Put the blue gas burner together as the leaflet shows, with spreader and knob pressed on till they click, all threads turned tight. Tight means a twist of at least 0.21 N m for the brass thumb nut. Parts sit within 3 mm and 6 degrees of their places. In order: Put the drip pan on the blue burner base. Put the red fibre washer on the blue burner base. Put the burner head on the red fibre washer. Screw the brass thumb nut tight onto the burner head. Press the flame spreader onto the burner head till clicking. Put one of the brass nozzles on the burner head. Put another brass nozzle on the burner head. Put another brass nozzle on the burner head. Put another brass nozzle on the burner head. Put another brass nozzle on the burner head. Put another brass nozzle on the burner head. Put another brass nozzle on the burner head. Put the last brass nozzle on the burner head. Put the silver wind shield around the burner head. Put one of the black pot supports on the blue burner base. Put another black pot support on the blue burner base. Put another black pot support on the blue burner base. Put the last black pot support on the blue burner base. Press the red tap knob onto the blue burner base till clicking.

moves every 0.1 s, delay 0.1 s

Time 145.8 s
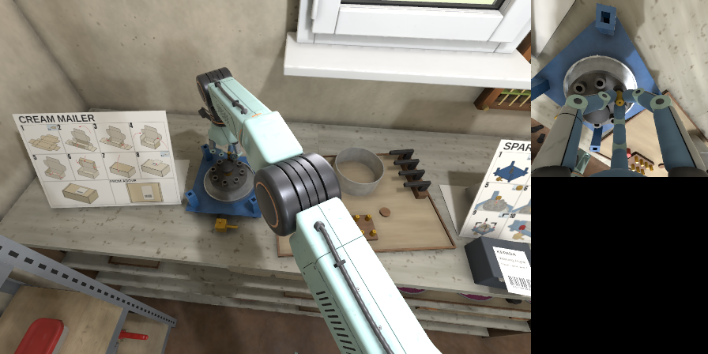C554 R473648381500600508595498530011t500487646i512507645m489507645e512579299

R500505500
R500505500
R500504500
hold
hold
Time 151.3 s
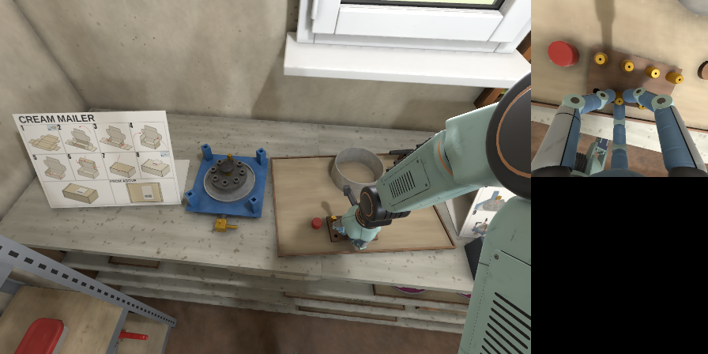C554 R562671323502599517597502476012t500485645i512507644m489506645e559530279

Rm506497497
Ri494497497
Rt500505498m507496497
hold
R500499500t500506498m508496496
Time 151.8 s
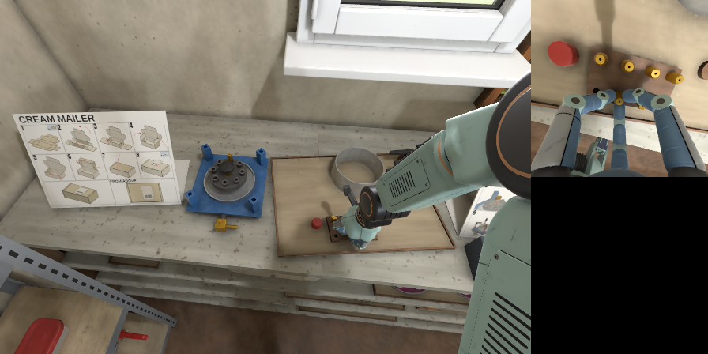C554 R562671323502599517597502476011t500485645i512507645m489506645e559530279

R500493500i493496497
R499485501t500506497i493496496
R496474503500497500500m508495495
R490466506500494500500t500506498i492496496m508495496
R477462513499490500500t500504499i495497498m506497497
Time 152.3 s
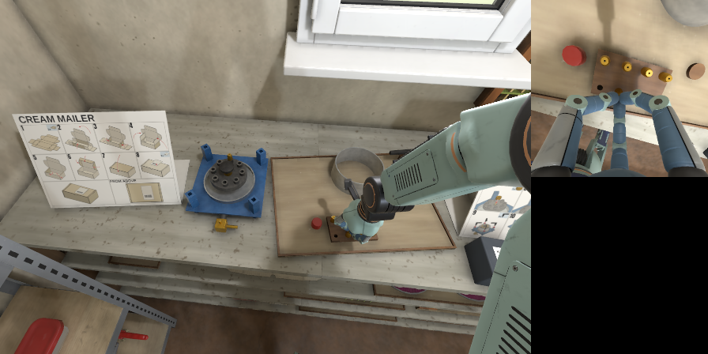C554 R560662323502599517598502479001t500490643i507504642m494503642e558526274

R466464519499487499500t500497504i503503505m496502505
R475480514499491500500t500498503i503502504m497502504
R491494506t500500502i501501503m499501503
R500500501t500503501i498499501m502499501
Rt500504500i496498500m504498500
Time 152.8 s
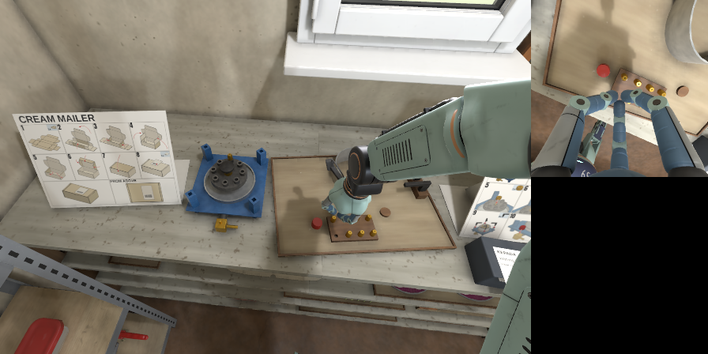C554 R550650329500599516600501493005t500489646i510505646m492505646e553520267

Rt500504500i496498500m504498500
Rt500501500i500501500m499500500
R503501498t500488500i510506500m489506500
R508502496499500500500
R516508492496500500500
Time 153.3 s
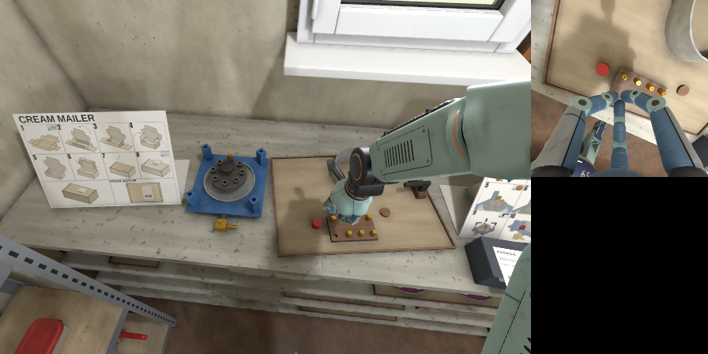C554 R551651329500599515600501493010t500486647i511507647m489506647e553520267

R523515488492500500500
R523522488490500500500
R519526491491500499500
R511523495494500499500
R504516498
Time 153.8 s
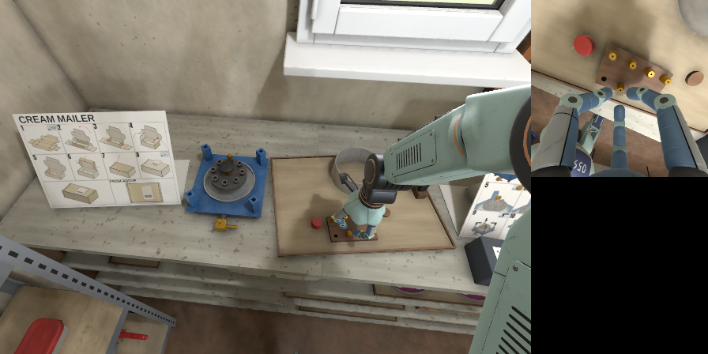C554 R561661323500600501600500493024t500480647i517510647m482510647e558526274

R501508499
R500503500500500500500
hold
hold
hold
R499504500
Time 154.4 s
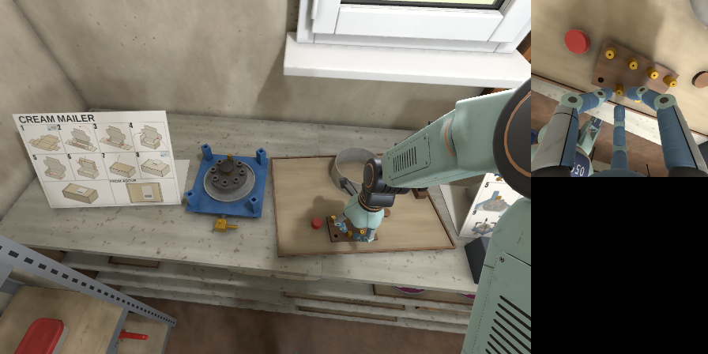C554 R562664323500600500600500493025t500480647i518510647m482510647e559529277

R499509501
R500513501
R500513500t500502499i498499499m502499499
R500510500t500502500i499499500m501499500
R500506500
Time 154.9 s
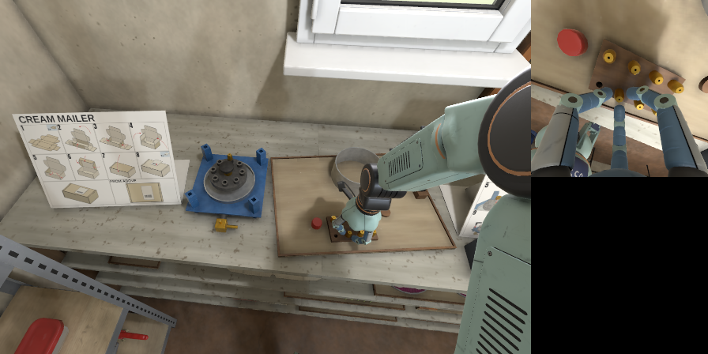C554 R561670323500600500600500493023t500480646i517510647m483510647e559532281

hold
R500501500
Rt500505500i495497500m505497500
hold
Rt500505500i495497500m506497500
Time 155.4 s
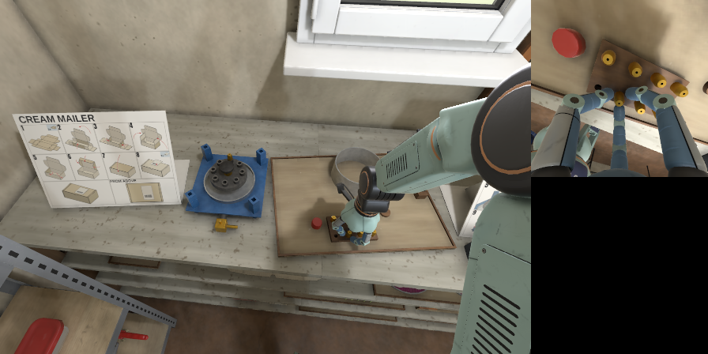C554 R561671323500600500600500493017t500484647i515508647m485508647e559533282

Rt500505500i495497500m506497500
Rt500503499i496498498m504498498
Rt500506496i491495495m509495494
Rt500510494i486492491m514492490
Rt500511494i486492491m515491491
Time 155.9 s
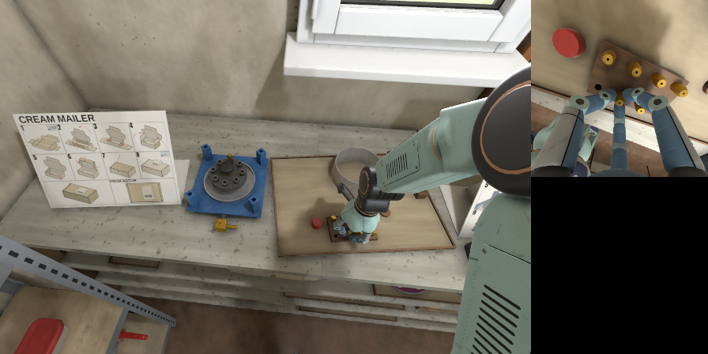C554 R561671323500600500600500493011t500487647i512506647m488507647e559533282

hold
Rt500509495i488494493m512493493
Rt500507497i490496495m510494495
hold
hold
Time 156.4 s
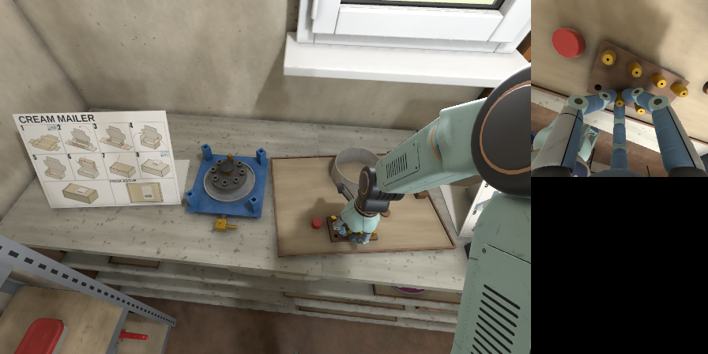C554 R561671323500600500600500493011t500487646i512506646m488507647e559533282

R500495500
R499489500
R495481500499498500500
R490475502499494500500
R480474504500489500500
